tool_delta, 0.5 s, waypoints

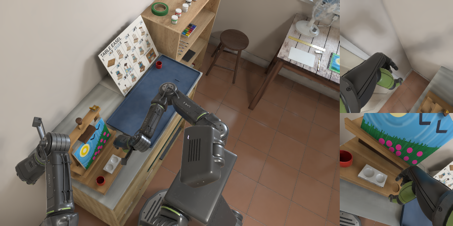R -120 1181 519, 2 100 3, -86 0 51, 31, tips 15 14 125, 15 78 126, 7 44 74, -10 41 66, -22 39 59. L -384 897 310, -13 98 17, 81 0 58, 15, tips 15 -26 125, 15 -68 126, 6 -44 74, -10 -41 66, -21 -39 60. Base. Camera 1276, 8 84 54, 100 -10 0

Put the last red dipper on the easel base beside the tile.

R312522509504518541497t500502500i500499500m500500500r500500500l500500500 L500501500500500500499t500500500i500500500m500500500r500500500l500500500 B500500500
